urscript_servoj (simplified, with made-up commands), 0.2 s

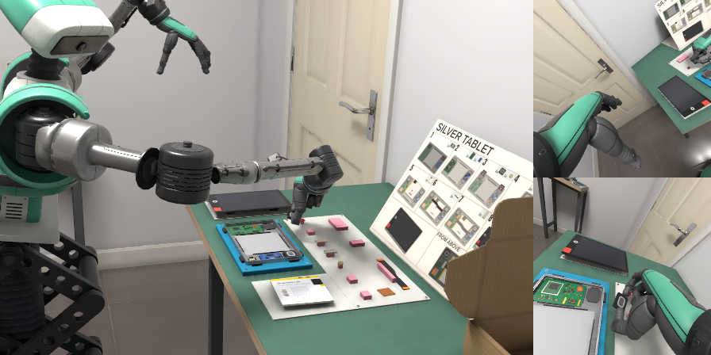R joints 95 44 -93 68 133 -64 -57, 585 -156 890, -16 19 -97, 31 94 13, 14, tips 17 26 107, 17 67 108, 6 44 64, -10 42 58, -22 41 52. L joints 116 65 -58 126 -90 105 -122, 400 207 1167, 0 0 -100, -100 0 0, 96, tips 15 12 123, 21 -106 124, 4 -106 125, -13 -107 122, -28 -104 102. Torso joints 208. Base. Camera 83 -1512 1494, 29 90 -33, 96 -29 3
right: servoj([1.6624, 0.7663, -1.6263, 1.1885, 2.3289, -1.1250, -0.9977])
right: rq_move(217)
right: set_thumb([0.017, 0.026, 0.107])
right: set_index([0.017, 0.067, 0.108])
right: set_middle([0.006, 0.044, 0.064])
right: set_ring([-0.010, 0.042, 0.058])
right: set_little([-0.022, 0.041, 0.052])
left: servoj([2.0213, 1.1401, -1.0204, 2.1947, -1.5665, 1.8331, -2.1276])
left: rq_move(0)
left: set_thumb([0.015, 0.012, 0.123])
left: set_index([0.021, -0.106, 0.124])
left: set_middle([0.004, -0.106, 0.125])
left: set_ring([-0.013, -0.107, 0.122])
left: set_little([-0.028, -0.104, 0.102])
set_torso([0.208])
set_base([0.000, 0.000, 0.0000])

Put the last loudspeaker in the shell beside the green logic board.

right: servoj([1.6432, 0.8289, -1.6011, 1.3363, 2.3034, -1.0983, -1.1027])
right: rq_move(255)
right: set_thumb([0.017, 0.028, 0.105])
right: set_index([0.018, 0.062, 0.107])
right: set_little([-0.021, 0.041, 0.052])
left: servoj([2.0206, 1.1400, -1.0214, 2.1953, -1.5678, 1.8325, -2.1274])
set_base([0.000, 0.000, 0.0001])
